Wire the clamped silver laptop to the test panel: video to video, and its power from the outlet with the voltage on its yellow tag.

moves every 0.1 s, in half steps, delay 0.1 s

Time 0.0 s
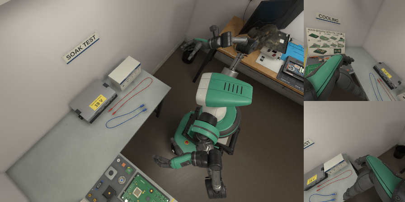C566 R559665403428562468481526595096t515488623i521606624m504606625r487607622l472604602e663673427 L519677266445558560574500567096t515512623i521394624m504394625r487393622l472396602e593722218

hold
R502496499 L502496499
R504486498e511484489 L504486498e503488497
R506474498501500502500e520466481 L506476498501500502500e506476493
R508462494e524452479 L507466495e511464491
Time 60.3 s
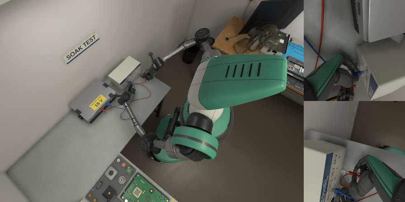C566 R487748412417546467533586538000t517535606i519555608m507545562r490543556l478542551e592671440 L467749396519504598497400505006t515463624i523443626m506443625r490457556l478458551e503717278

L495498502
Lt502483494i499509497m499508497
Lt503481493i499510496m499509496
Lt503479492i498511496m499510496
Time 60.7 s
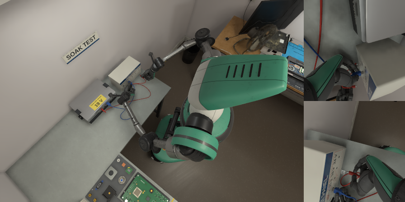C566 R487748412417546467533586538000t517535606i519555608m507545562r490543556l478542551e592671440 L466749397519504598497400505005t514463624i524443626m506443625r490457556l478458551e503717280

L498498501500498500500t503477491i498511495m500511495
L498498501500494500500e497500493
L499498498500490500500
L497496497498486501500
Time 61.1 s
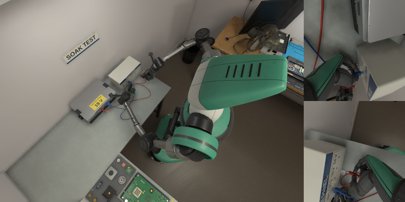C566 R487748412417546467533586538000t517535606i519555608m507545562r490543556l478542551e592671440 L466749397516504599497400505005t514463624i524444625m507443625r490457556l478458551e503717279

L495496498498486501500
L496498500500490500500
L494498501
hold
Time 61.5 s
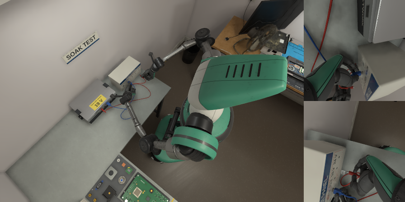C566 R487748412417546467533586538000t517535606i519555608m507545562r490543556l478542551e592671440 L466749396509505599496400506005t514463624i524444625m507443625r490457556l478458551e503718277

hold
L494498501
hold
Lt505473488i497514495m498513494
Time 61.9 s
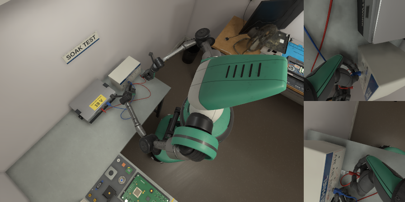C566 R487748412417546467533586538000t517535606i519555608m507545562r490543556l478542551e592671440 L466749396509505599496400506005t514463624i524444625m507443625r490457556l478458551e503718277

L495498502502496499500t507459476i495521490m497520489r500500501l500501501
L494498505504494498500t509454470i494524487m497523486
L491496509505494498500t509454470i494524487m497524486
L486492513507494497500t509454470i494524487r500500499
L482490514505494498500i494524487l500499499
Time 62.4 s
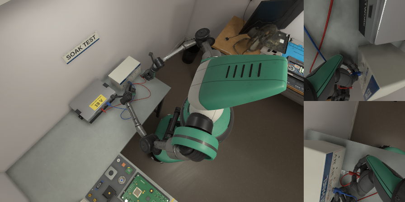C566 R487748412417546467533586538000t517535606i519555608m507545562r490543556l478542551e592671440 L466749397507504600495400504003t512462623i524445625m507443625r490457557l478459551e504719277

L480488518
L480488518
L480488518
L483490516
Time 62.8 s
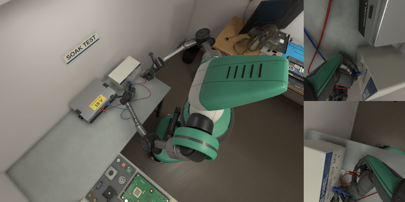C566 R488748411417546468533586538000t517535606i519555608m507545562r490543556l478542551e592671440 L464749398505502600493400503003t511461623i523444625m507442625r490457556l478458551e504718279

hold
hold
L491494509503498501500t510458474i495522489m497523487r500500501l501501501
L496498502500500500500t507476489i498510495m498511494r499500503l500500503
L496498502t504501499i500496499m499498499r500502507l501502506
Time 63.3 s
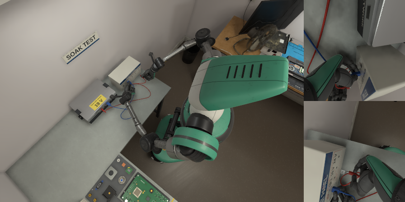C566 R488748411417546468533586538000t517535606i519555608m507545562r490543556l478542551e592671440 L464749398505502600492400503003t511462623i524444625m507442625r490457556l478458551e504718279

L496498502500498500500t503510501i500490500m500493500r500503508
L500498496t504511501i500490500m500492500r500502506
L509498485t503510501i500491501m500493501r500501503l500500502
L517494470t501503501i500497501m500498501r500500502l500500502
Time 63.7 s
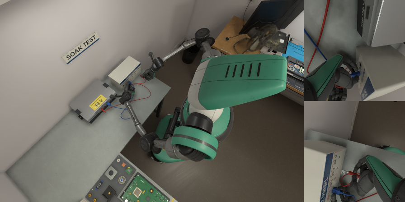C566 R487748412417546467533586538000t517535606i519555608m507545562r490543556l478542551e592671440 L464749398505503600492400503018t515469624i524437625m507436625r490460564l478460556e504718278

L527486457
L541474445502500499500t499499500i500502500
L552460435504502498500t499499500l500501501e512512418
L559450426508502494500e518508407
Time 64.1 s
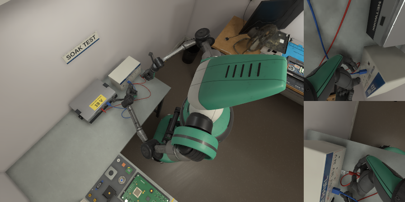C566 R487748412417546467533586538000t517535606i519555608m507545562r490543556l478542551e592671440 L470746389504502600492400503024t516472625i524434626m506434626r490460566l478460558e506722268

L562444418513500490500e529506402
L557446416518500487500l501500501e537500402
L548454422520502487500
L532468440515502489500
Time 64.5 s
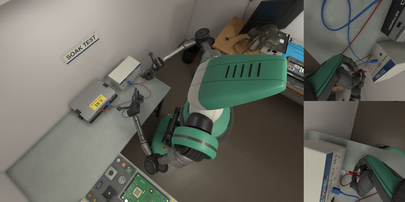C566 R487748412417546467533586538000t517535606i519555608m507545562r490543556l478542551e592671440 L482734372504494600486401495023t515472625i524434625m506434626r490460566l478461559e512723247

L520480462510502493500
L510490483
hold
L500498500502500499500
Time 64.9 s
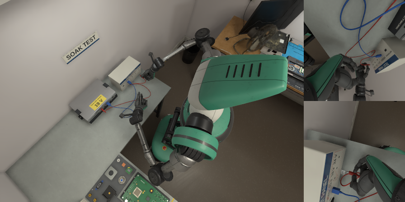C566 R487748412417546467533586538000t517535606i519555608m507545562r490543556l478542551e592671440 L487729362504486599480403487023t515472625i524434625m506434626r490460566l479461560e517721236

hold
R500500500
R494502505496496495500
R483504512493492490500
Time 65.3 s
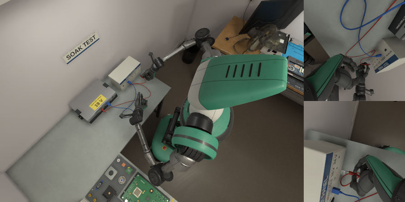C566 R487748412417546467533586538000t517535606i519555608m507545562r490543556l478542551e591671440 L487729362504486599480403487023t515472625i524434625m506434626r490460566l479461560e517721236

R473504519490488487500
R470502520490486487500
R473500519494490492500
R480500513497496497500
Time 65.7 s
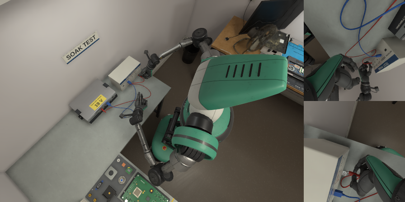C566 R483750414423550459537586535000t517535606i519555608m507545562r490543556l478542551e586671440 L487729362504486599480403487023t515472625i524434625m506434626r490460566l479461560e517721236

R487500510499500498500
R492498508
R495498504
Rt500505497i501494496
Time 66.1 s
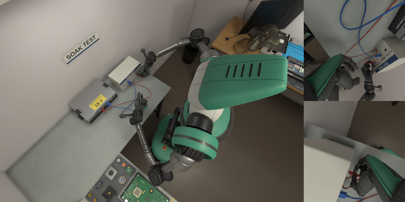C566 R480750417426551456539586534000t516535606i519555608m507545562r490543556l478542551e583671439 L487729362504486599480403487023t515472625i524434625m506434626r490460566l479461560e517721236

Rt500506497i501493496
Rt500507496i501492495
Rt501509496i502491494
Rt502511495i503489493m500500501
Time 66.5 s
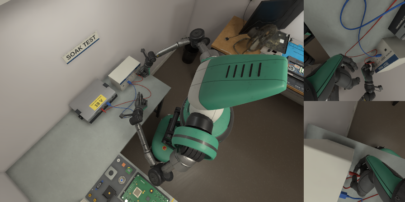C566 R479750417426551456539586534000t515535606i519555608m507545562r490543556l478542551e582671439 L487729362504486599480403487023t515472625i524434625m506434626r490460566l479461560e517721236

R496500502501502502500t503519489i504482487m500500502r500500501l501499501
R494498505501504502500t504523484i505478482m500500501
R489498509501504502500t505525483i506476480
R484498514501504502500t505526482i506475479m500500499r500500499 L498500501
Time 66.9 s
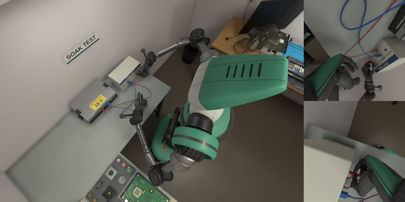C566 R479749417425550457539586534000t515536606i519555608m507545564r490543557l479541551e582671439 L487729362504485599480403487023t515472625i524434625m506434626r490460566l479461560e517721236

R483500516i506475478l500501499
R483498516
hold
hold
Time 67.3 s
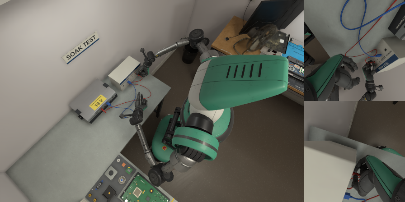C566 R477750418424550458539586533000t513537605i519556608m507545563r490543556l478542551e581672439 L487729362504485599480403487023t515472625i524434625m506434626r490460566l479461560e517721236

hold
R488498512
R486502513
R485504515
R485506515t510524482i506475479
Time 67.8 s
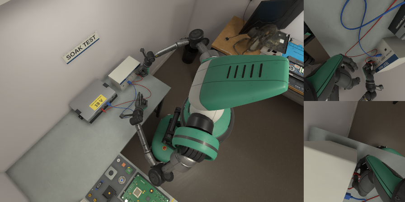C566 R477750418424550458539586533000t512538605i519555608m507545563r490543556l478542551e580672439 L488729362504485599480403486023t515472625i524434625m506434626r490460566l479461560e517721236

hold
hold
R494502507t508519488i504481486
R500498500t503507497i502493496
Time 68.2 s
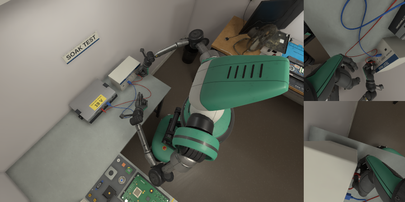C566 R477750418424550458539586533000t511537604i519555607m507545563r490543556l478542551e580672439 L488729362504485599480403486023t515472625i524434625m506434626r490460566l479461560e517721236

R500498500498500501500t499500500i500501500
R500498500t499499500
R504500494500498500500t499498500i499502500
R511500486499496498500t500497500
